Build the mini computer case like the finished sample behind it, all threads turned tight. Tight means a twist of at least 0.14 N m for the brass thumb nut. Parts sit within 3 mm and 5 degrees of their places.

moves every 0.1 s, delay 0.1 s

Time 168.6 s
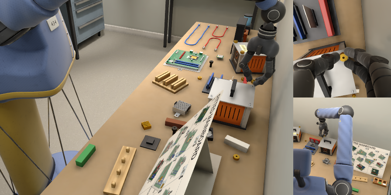C535 R610629469500600500577500436008t500484676i515513677m485516677e520493418

R499502501
R499502501
R499501501
R499501501
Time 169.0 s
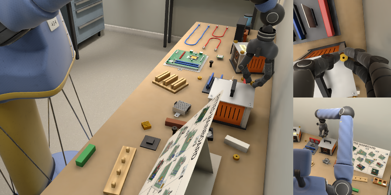C535 R610631469500600500577500436008t500484676i515513677m485516677e521495417

R499501501500504500500
R499500501500522500500
R500500501500543500500
R500500501500553500500
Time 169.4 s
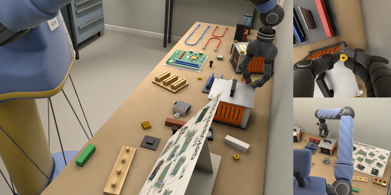C535 R610631469500600500568500426008t500484676i515513677m485515677e521496416

R500499501500555500500
R500500501500555500500
R500500500500556500500
R500499500500555500500
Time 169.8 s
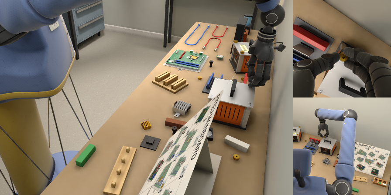C535 R611631469500600500495500400008t500484676i515512677m485515677e524505409

R499500500500554500500i500497499m500494498
R499500499500553501500e505517497
R499500499500549501500
R499499500499545500500e504513500
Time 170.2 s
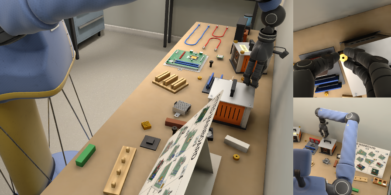C535 R611632469500600500425500434008t500483676i515512677m485515677e526513405

R498500500499545500500
R498500500500548500500
R498500499500551500500
R498499499500552500500e504516497
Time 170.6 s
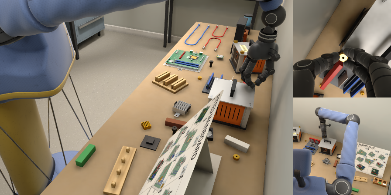C535 R611631469500600500400500496008t500483676i515512677m485515677e527518402

R497499499500552500500
R497500500500551500500
R497500500500550501500
R497499500500551501500
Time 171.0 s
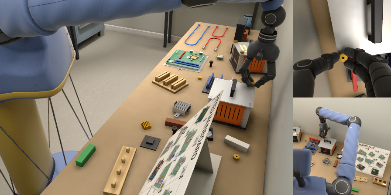C535 R611631468501600500424501565008t500483676i515512677m485515677e528524399

R497500500500551500500e504515500
R497499500500551500500
R497499501500550500500
R497500501500549501500e503513502
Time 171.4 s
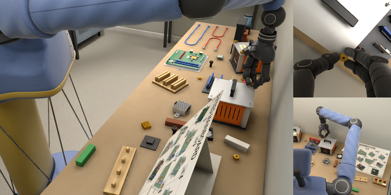C535 R610631468501600500489500599008t500484676i515513677m485515677e528530397

R497499502499548501500e502507504
R497499502499548500500e502504504
R498500502500549500500e501503502
R498499502500549500500e501502503
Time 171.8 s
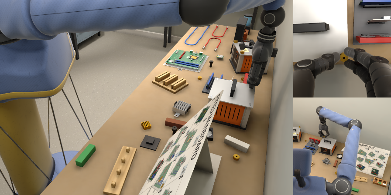C535 R610631468500600500557500582008t500485676i515513677m485516677e529533397

R498499502500549500500e502503504
R499499502500549500500e502503504
R499499502500549500500e501502503
R499499502500548500500e502502505
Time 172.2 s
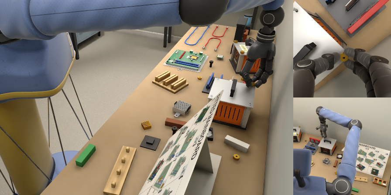C535 R609631469500600500597500525008t500484676i515513677m485515677e529533397

R499499501500533500500
hold
hold
hold
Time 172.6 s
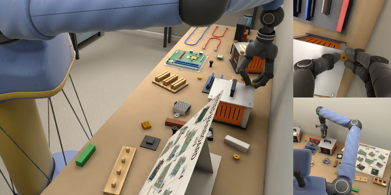C535 R610631469500600500597500478008t500484676i515513677m485515677e529533397

R499498501499501500500t500504499i500497499m500496499e501497506
R499498501499498500500t500501500i500499500m500499500e501494507
R499497501500480500500t500499500i500501500m500501500e500490506
R500498499500461500500t500498500i500503500m500502500
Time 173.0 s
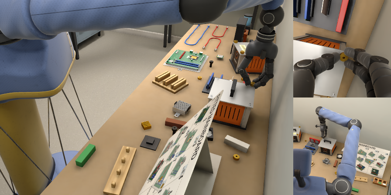C535 R610631469500600500598500478008t500484676i515513677m485516678e529531398

R500498499500451500500t500497500i500503500m500504500
R500498499500449500500m500503500e500490507
R500498500500449500500i500501500m500501500
R499498501500449499500
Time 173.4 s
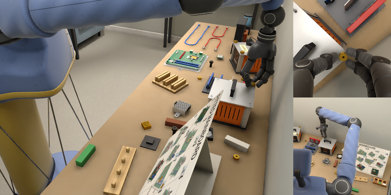C535 R610631468500600500591500540015t500481676i515517677m485519678e528526399

R499498501500449500500e499488508
R500497500500449500500t500499500i500502500m500501500
R500498502500449500500
R500499502500449499500t500498500i500502500e499487510
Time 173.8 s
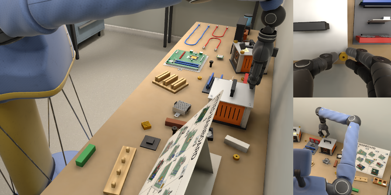C535 R610631468500600500539500592016t500480676i515518677m485519678e527520401

R500498501500449499500m500501500
R500497501500448500500i500501500
R499498501500447500500e499486513
R500499502500447500500
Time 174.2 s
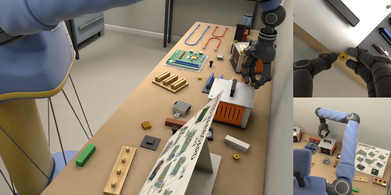C535 R611631468500600500465500594019t500478676i515520677m485520678e526513404

R500498502500447499500
R499499502500447499500e498485515
R499498502500447500500
R498498503500446500500
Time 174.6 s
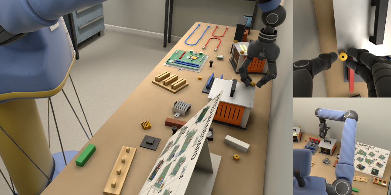C535 R611631469500600500409500542020t500478676i515520677m485520678e524505409

R498498502500445499500
R498498502500445499500e496484518
R499498501500446500500
R498498502500448500500
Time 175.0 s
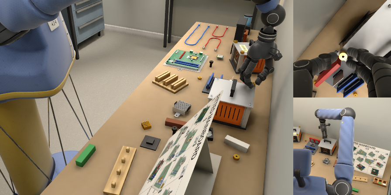C535 R611631469500600500407500464020t500478676i515520677m485520678e522497415

R498498501500450499500
R498498501500451499500e499496509
R498498501500452500500e502503502
R498500500500451500500e503506500
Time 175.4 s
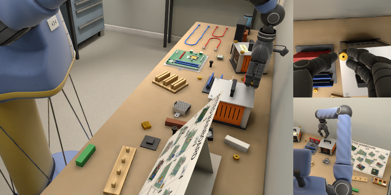C535 R610631469500600500456500410020t500478676i515520677m485520678e520491421

R498499500500451500500e502504500
R497499501500452500500e502504501
R498497501500452500500e502504501
R498498500500452500500e503505500
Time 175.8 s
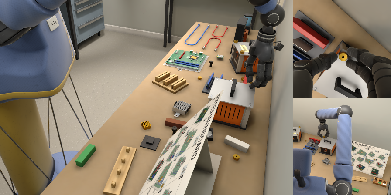C535 R610631469500600500526500403020t500478676i515520677m485520678e520491421

R499499500500456500500e503505500
R499499500500473500500
hold
hold
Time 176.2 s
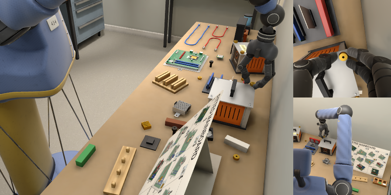C535 R610631469500600500575500434020t500478676i515520677m485520678e520491421

hold
R498498502500500499500t500505500i500496500m500496500e503507498
R498498502500499499500e504509495
R498498501499500499500t500505500m500496500e505511495
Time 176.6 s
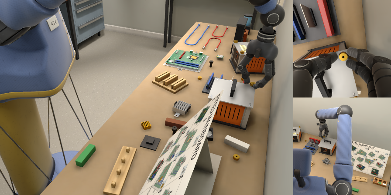C535 R610631469500600500576500435018t500479676i515519678m485520678e520491420

R499498501500502500500t500500499i500501500m500501500e505512495
R499499501500507500500t500503498i500499499m500499499e506515492
R499498502500514500500t500504498i500497499m500497499e508520488
R499498501500530500500
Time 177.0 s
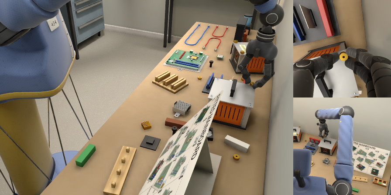C535 R609631469501600500573500432012t500483676i515517677m485517678e521494417

R499499501500545500500t500504499i500496499
R500499502500553500500t500505499m500497499
R500499502500554500500t500506498i500496499m500496499
R500499501500554500500t500507497i500495498m500495498
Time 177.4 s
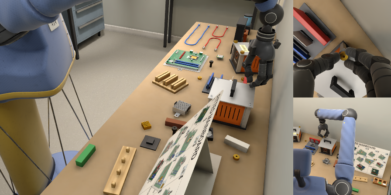C535 R610631470501600500524500403009t500485675i515516677m485515677e523502410

R500500500500554500500t500507497i500493498
R499499500500552500500t500508497
R499499500500548500500t500509497i500493498m500495499e506518497
R499500500500544500500e504512500
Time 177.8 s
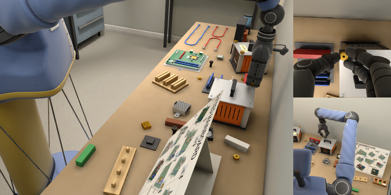C535 R611631470501600500448500414007t500485675i515515677m485514677e525511405

R499500501500545500500
R499500500500549500500
R499500500501551500500e506520497
R498500500501551500500
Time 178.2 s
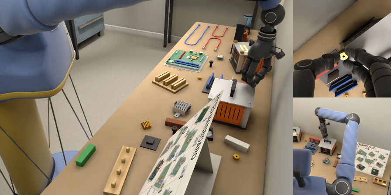C535 R611631469501600500406501466007t500485676i515515677m485513677e526516403

R498500500500551500500
R497500500500552501500
R497500501500552501500e504517500
R497501501500551500500
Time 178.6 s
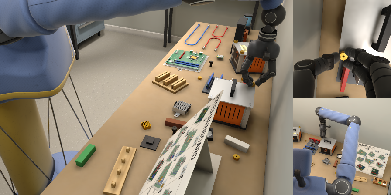C535 R611631469501600500408501540006t500485676i515515677m485512677e528523400

R497500501500550500500
R497500501500549500500
R497501501500550501500e502514499
R497500502501550500500
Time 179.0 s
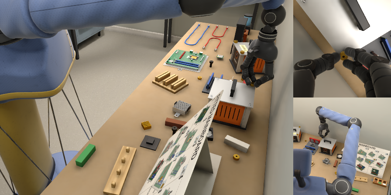C535 R611631468501600500460501591006t500485676i515514677m485513677e528528398

R497500502500548500500m500498499
R497500502500547500500e503510503
R497500503500548500500e502504504
R497500503501548500500e502503503
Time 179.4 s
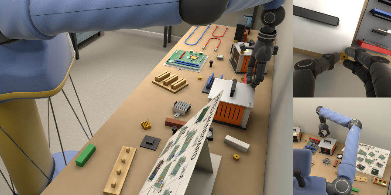C535 R610631468501600499530500596006t500485676i515515677m485513677e529532397

R498500503501547500500e501503502
R498500504501547500500e501503502
R498500504500547500500e501503503
R499500504500548500500e501503503
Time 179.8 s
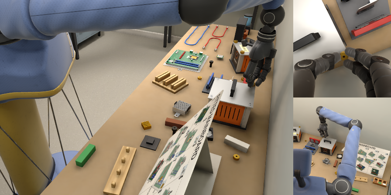C535 R610631468501600500584499554006t500486676i515515677m485514677e529532397

R499500504500548500500e501501504
R499500503500545500500t500507497i500495498e502502505
R499500503500530500500t500503499i500498499m500499500e501500504
Rt500499500i500501500m500501500
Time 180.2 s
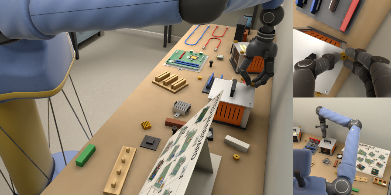C535 R609631469500600500599500488006t500486676i515515677m485513677e529532397

R500499501500485499500t500498500i500502500m500502500e500493504
R500499501500462499500t500497500i500503500m500503500
R500499501500450500500t500497500i500503500m500504500
R499499500500448500500i500501500e500489507
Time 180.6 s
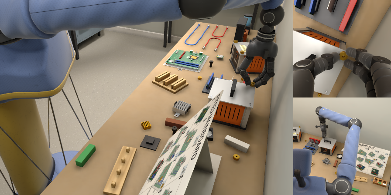C535 R610631469501600500600499502012t500482676i515517677m485515677e528529398

R500498501500449500500
R500497501499449499500
R500498501500449500500t500499500i500501500e500489509
R500498500500450500500
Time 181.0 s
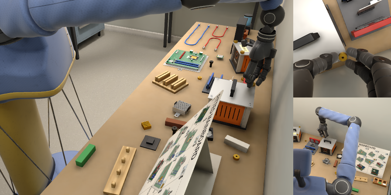C535 R610631469501600500571500570016t500480676i515519677m485518677e528523399

R500499501500449500500
R500499501500449499500e499486510
R500498502499449500500
R499498502499448500500
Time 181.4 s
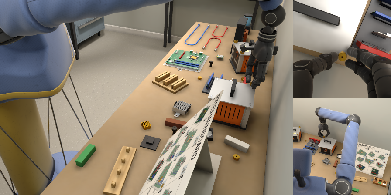C535 R611631469500600500505500600017t500480676i515520677m485518677e526517402

R499498502500447500500m500501500
R500498501500447499500e498486511
R500498501500447499500
R499499502500447500500
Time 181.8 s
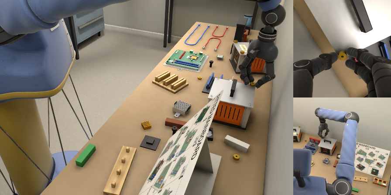C535 R611631469501600500434501575018t500479676i515520677m485519677e525510406

R498498503500446500500t500499501m500501501e497483517
R499498503499446499500
R499497502499445499500
R498498502500445500500i500501501
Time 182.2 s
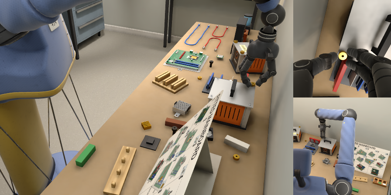C535 R611631469501600500400501506019t500479677i515520677m485520678e523501412

R498499501500446500500
R498499501500448500500e496485519
R498498501500450500500
R498497502500452499500e499495510
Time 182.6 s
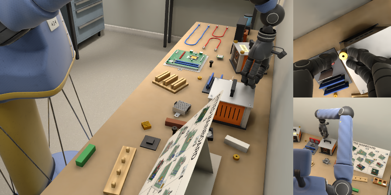C535 R610631469500600500426500433020t500478677i515521678m485520678e521493419

R498499501500451499500e501503502
R498500500500451500500e503506500
R498499500499452500500e503505500
R498498501499452500500e503505500
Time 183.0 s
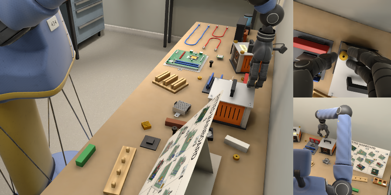C535 R610631469500600500489500401020t500478677i515521678m485520678e519491421

R498498501499451500500e502505500
R498498500500451500500e502504500
R498499500500455500500e502504500
R499499500500472500500
